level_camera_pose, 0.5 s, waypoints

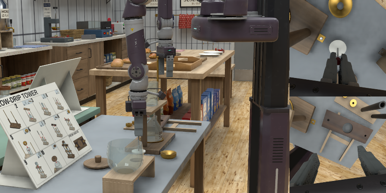R 91 271 2068, 0 100 0, -36 0 93, 84. L -25 424 1608, 0 100 0, 8 0 -100, 10. Base. Camera 527, 0 18 98, 100 1 0
R523568767500600500464500593084 L494606652500600500508500400010 B500500500

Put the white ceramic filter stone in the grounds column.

L483565665500600500491500400006
